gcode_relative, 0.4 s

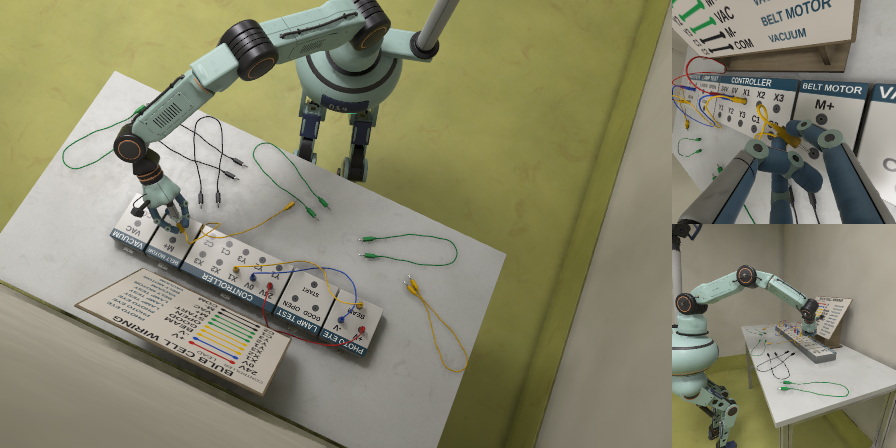R 537 -401 123, 54 41 -73, -48 -56 -67, 19, tips 0 27 99, 11 5 148, -14 1 146. Base. Camera 938 -116 1531, -31 8 -95, -9 99 11

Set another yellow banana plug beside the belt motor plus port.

G91 G1 X-2.4 Y-28.6 Z-34.4 A-0.4 B9.4 C4.0 S4.3
